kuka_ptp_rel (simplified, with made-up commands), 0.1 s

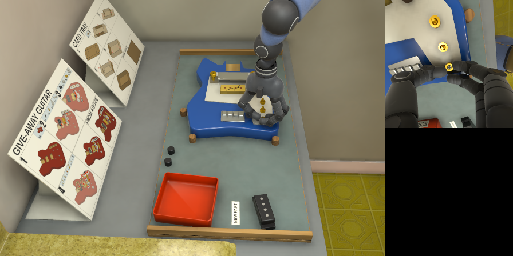R joints 121 40 -121 119 -70 16 -8, 666 -208 60, -1 0 -100, -99 10 1, 4, tips 0 -16 159, 15 15 161, -15 6 158. Torso joints 546. Base. Camera 490 762 911, 29 -68 -67, -93 -35 -5

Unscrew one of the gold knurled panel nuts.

PTP_REL {A1 0.69, A2 -0.13, A3 -0.85, A4 0.19, A5 0.80, A6 0.36, A7 -10.01}
GRIP(0.0)
SET_torso({t1 -0.8})
